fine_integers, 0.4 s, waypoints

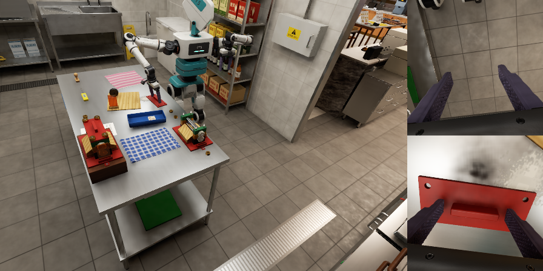R 223 -436 26, -3 17 -98, -99 -12 1, 108. L 372 125 266, 0 0 -100, -1 100 0, 80. Base. Camera 1762 -1063 1005, -62 47 -63, 54 84 10
22280,-43605,2607,-22565,20113,2044,10775,37208,12520,26578,129,-31377,22,8029,0,0,0

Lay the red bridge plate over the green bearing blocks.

22254,-43627,2665,-22552,20094,2062,6952,37203,12519,26582,-7,-31383,48,8029,-66,-1,-1
